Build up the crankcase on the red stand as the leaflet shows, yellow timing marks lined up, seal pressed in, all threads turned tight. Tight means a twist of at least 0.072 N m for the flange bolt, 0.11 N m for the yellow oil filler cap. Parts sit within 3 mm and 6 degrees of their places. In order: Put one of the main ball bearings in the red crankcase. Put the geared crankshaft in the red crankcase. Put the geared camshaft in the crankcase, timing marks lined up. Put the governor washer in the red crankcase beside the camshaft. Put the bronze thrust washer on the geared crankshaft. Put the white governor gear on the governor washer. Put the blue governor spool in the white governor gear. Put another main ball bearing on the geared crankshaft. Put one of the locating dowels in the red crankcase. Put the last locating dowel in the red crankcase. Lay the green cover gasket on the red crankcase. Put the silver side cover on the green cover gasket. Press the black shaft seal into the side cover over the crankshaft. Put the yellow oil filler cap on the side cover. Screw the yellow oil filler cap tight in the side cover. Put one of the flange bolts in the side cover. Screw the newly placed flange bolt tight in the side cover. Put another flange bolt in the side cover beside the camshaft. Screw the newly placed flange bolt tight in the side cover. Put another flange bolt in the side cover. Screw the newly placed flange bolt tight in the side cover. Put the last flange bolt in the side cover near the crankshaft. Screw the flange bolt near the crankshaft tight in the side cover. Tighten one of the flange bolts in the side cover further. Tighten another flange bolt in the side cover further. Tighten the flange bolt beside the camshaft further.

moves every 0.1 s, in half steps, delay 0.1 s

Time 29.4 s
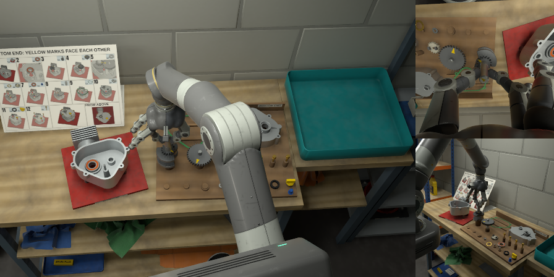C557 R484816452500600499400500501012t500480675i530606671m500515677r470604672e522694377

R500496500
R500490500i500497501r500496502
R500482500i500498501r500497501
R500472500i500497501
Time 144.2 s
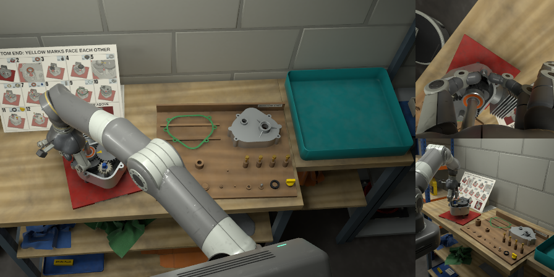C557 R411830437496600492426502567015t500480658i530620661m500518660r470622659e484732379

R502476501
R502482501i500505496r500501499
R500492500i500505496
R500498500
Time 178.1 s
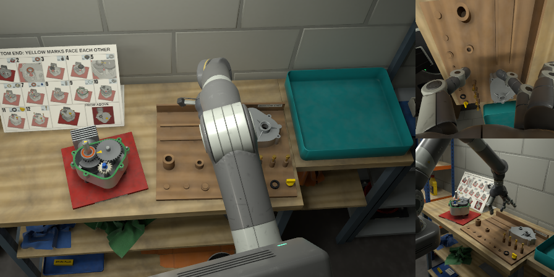C557 R522819466500600505500495600055t500457676i530620661m500535678r470625657e525697381

R569518527500448500500t500502500m500503500r500503497
R569516527498448499500m500504501r500505496e545522531
R569518527498448499500i500503497r500505496
R565518528498448499500i500503497r500505496
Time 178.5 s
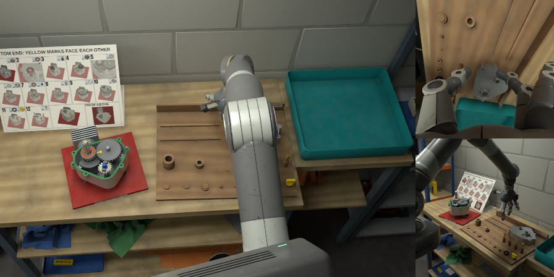C557 R537823472498600503460497592054t500460676i530622659m500537678r470621660e536701388

R569516527499450498500r500503497
R569516527501450498500i500504496
R567518527500448500500
R565518526498450499500
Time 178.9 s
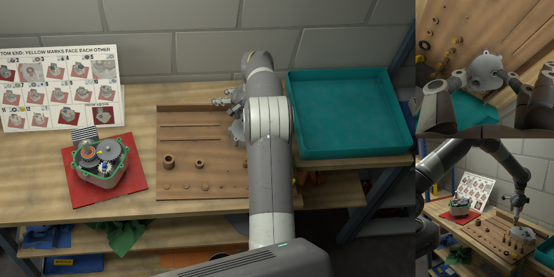C557 R552827478498600501427498569055t500460676i530622659m500538678r470625657e547708394

R562520525501452498500
R556522523501458498500
R543522516501468498500
R528522512501478498500
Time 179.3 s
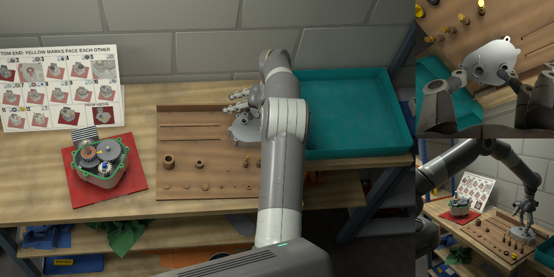C557 R565832483499600499408500540055t500460676i530622659m500538678r470625657e556715399

R513514506
R504504501502498501500
R500498500
R500498500500500500500
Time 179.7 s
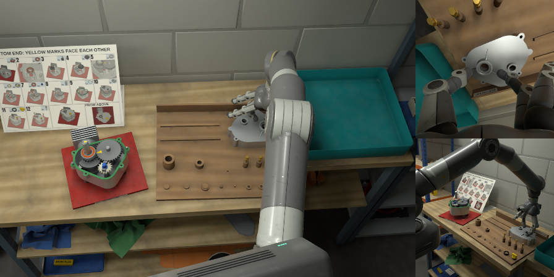C557 R568834485499600500406499533055t500460676i530622659m500538678r470625657e557716399

R500500500
hold
hold
hold
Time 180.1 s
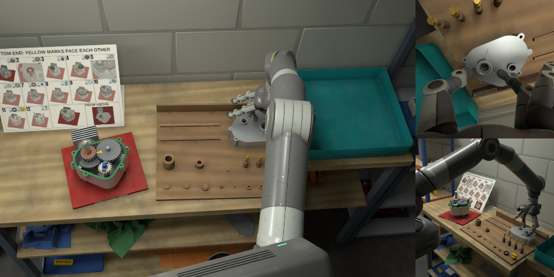C557 R568834484499600500406500533055t500460676i530622659m500538678r470625657e557716399

R500516500501500498500
R500532500
R501534498
R500526500
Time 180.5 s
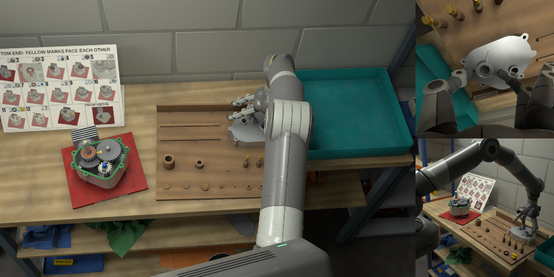C557 R568840484500600500406500533055t500460676i530622659m500538678r470625657e557719401

R500514500
R500504500
hold
hold
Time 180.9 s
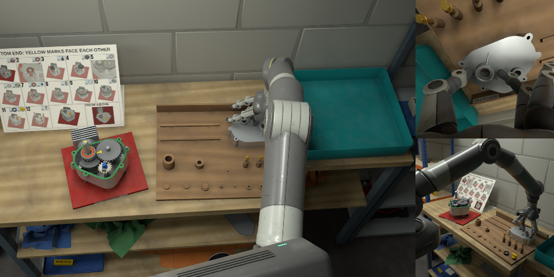C557 R568841484500600500406500533055t500460676i530622659m500538678r470625657e557720401

Rt500508500i500503497m500491500
Rt500512500m500488500
Rt500512500m500488500
Rt500510500i500503497m500499500
Rt500509497i500502499m500482494r500497503
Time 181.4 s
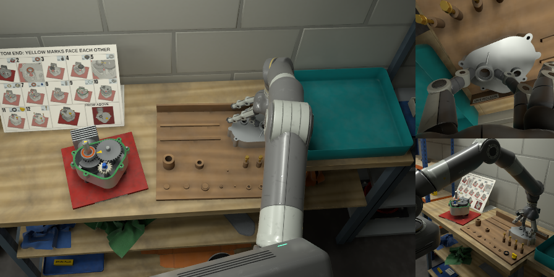C557 R568841484500600500406500533038t500469676i530621660m500530679r470625657e557720401

Rt500520492i500498501m500464484r500493506
Rt500529487i500494505m500451475r500493506
Ri500492506m500453476r500492506
Rt500531487i500492506m500452476r500492506
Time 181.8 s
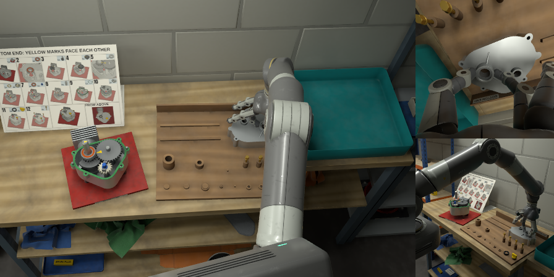C557 R568842484500600500406500533035t500470675i530618663m500528678r470619662e557720401

Ri500492506r500492506
Ri500492505r500492505
Ri500492505r500492505
Ri500495503r500492505
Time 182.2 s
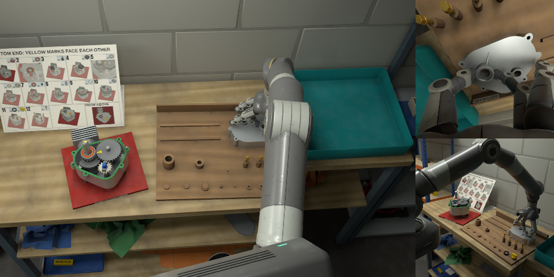C557 R568842484500600500406500533034t500470675i530607670m500528678r470608669e557720401

Ri500495503r500492505
R500498500500496500500
R500496500500492500500
R500496500500488500500
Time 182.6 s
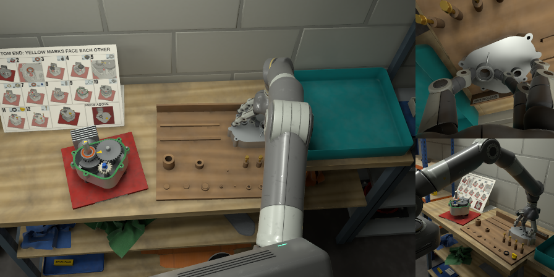C557 R568842484500600500405500532034t500470675i530602674m500528678r470600675e557720401

R500496500500484500500
R500496500500482500500
R501496498500482500500
R501496498502484501500
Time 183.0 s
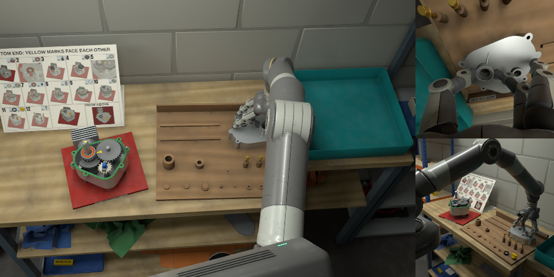C557 R568841485500600500402500521034t500470675i530601674m500528678r470599675e559720401

R498496499502484501500
R498496499500484500500
R500496500500484500500
R501496498500484500500
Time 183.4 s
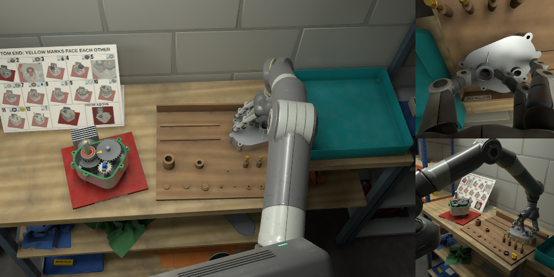C557 R568841485500600500400500509034t500470675i530601674m500528678r470599675e560720401

R501496498500484500500
R501496498500484500500
R500496500500482500500
R500496500500482500500
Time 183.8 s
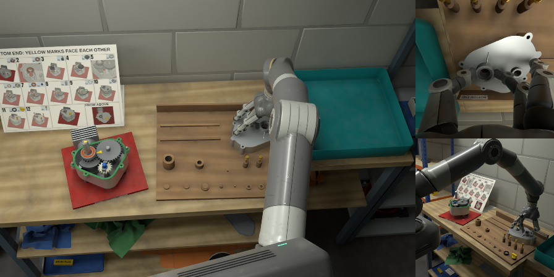C557 R568841485500600500400500496034t500470675i530601674m500528678r470599675e561720401

R501496498500484500500
R501496498500486500500
R500498500500486500500
R500500500500490500500
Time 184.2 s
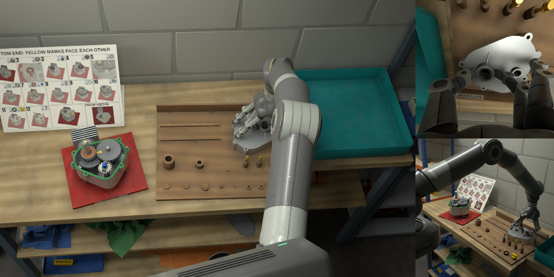C557 R568841485500600500401500484034t500470675i530601674m500528678r470599675e562720401

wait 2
Rt500516495m500474491
Rt500501500m500499500
Rt500498500m500501500
Rt500498500m500502500
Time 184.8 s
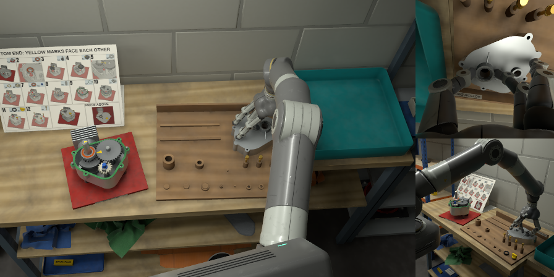C557 R568841485500600500402500482039t500468676i530601674m500531678r470599675e562720401

Rt500497500m500502500
Rt500494500i500507496m500506500r500507496
Rt500494500i500513491m500506500r500514491
Rt500496500i500513491m500506500r500514491
Ri500513491r500514490
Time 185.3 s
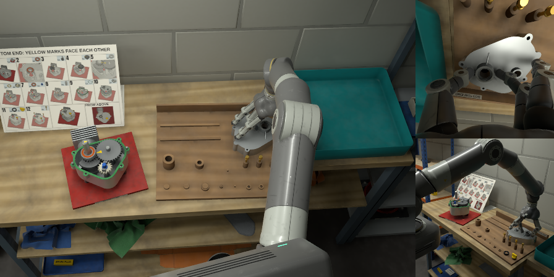C557 R568841484500600500402500481050t500463676i530610669m500536678r470608669e562720401

Ri500511491m500503499r500513490
R500494500i500508493
R500486500m500499500r500505495
R500474500i500503498r500502498
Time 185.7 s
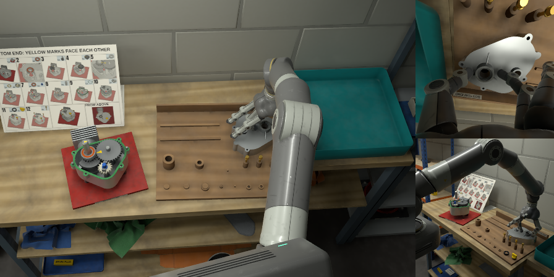C557 R568841485500600500402500481053t500462676i530622659m500539677r470623659e562719400

R498464499i500502499m500498501
R500464500
R501468498m500499500
R500478500
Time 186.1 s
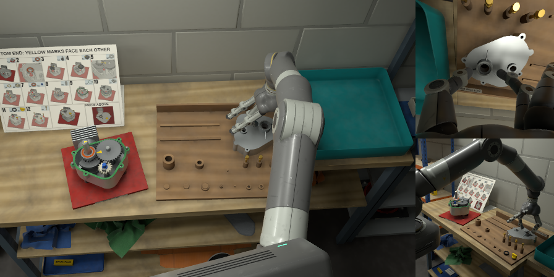C557 R568833484500600501402500481052t500462676i530624657m500537678r470624657e562715398

hold
hold
hold
Rt500497501i500499501m500503501r500499501
